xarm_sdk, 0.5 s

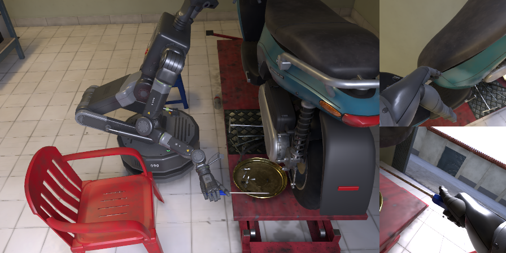R 351 -647 358, 29 -37 -88, 17 -89 43, 0, tips 63 97 77, 25 41 73, 6 38 72, -11 35 64, -24 37 53. L 504 -17 1048, 0 0 -100, -100 0 0, 96, tips 15 12 123, 21 -106 124, 4 -106 125, -13 -107 122, -28 -104 102. Camera 291 -1604 1585, -4 77 -63, 100 2 -4
right.set_servo_cartesian([351.4, -647.3, 357.6, 154.3, -11.3, 16.4])
right.set_gripper_position(0)
right.move_thumb(63.3, 97.1, 77.4)
right.move_index(25.0, 40.8, 73.0)
right.move_middle(5.8, 37.8, 72.0)
right.move_ring(-10.9, 34.7, 64.3)
right.move_little(-24.0, 37.1, 53.3)
left.set_servo_cartesian([503.8, -17.2, 1048.4, 179.8, 0.1, -89.9])
left.set_gripper_position(850)
left.move_thumb(15.1, 12.0, 123.1)
left.move_index(21.1, -105.7, 124.2)
left.move_middle(4.0, -106.2, 125.3)
left.move_ring(-12.5, -106.9, 121.6)
left.move_little(-28.1, -104.4, 102.2)

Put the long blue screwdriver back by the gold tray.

right.set_servo_cartesian([391.1, -669.8, 311.9, 137.9, -5.1, 19.9])
right.move_thumb(64.0, 96.0, 79.4)
right.move_index(24.8, 42.1, 68.7)
right.move_middle(5.1, 40.0, 69.6)
right.move_ring(-11.1, 36.6, 60.3)
right.move_little(-23.9, 37.4, 53.3)
left.set_servo_cartesian([503.6, -17.4, 1048.2, 179.8, 0.1, -89.9])
